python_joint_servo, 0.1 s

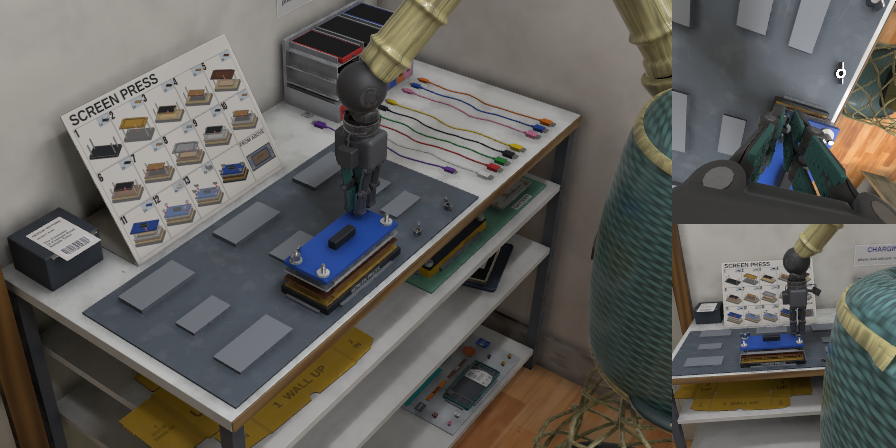R joints 149 1 29 114 -23 -42 146, 625 11 103, 0 0 -100, -97 23 0, 11. Torso joints 491. Base. Camera 81 1346 1107, 33 -74 -59, -91 -40 0
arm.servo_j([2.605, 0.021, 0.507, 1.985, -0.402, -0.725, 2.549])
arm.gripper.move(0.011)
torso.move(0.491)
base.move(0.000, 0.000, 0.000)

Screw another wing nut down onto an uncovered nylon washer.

arm.servo_j([2.607, 0.019, 0.503, 1.985, -0.408, -0.727, 2.547])
arm.gripper.move(0.033)
